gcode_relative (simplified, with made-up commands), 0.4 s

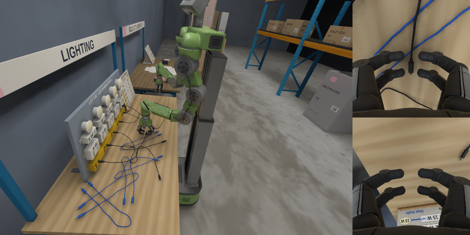R 271 -485 919, 0 0 -100, 18 98 0, 22, tips 18 -19 131, 18 19 131, -18 19 131, -18 -20 131. L 322 87 807, 0 0 -100, 100 -4 0, 22, tips 19 19 131, 18 -19 131, -18 -19 131, -18 20 131. Base. Camera 171 1117 1636, -6 -84 -54, -100 1 10

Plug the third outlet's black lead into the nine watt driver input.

T1 G91 G1 X0.0 Y0.0 Z0.0 A0.0 B0.0 C0.0 S22.3
T2 G91 G1 X0.3 Y-0.1 Z-23.3
